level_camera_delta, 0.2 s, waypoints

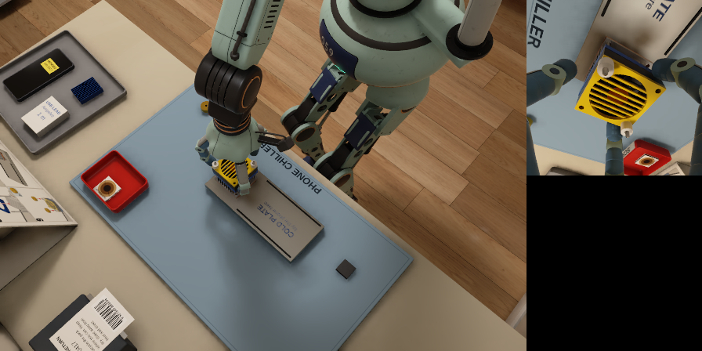R -56 803 434, -1 100 0, -70 -1 -72, 76, tips 0 -46 146, 40 23 146, -40 23 147. Base. Camera 888, -1 89 46, 100 1 0

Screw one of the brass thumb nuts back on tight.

R500491500500500500499t500500500i500499500m500500500 B500500500
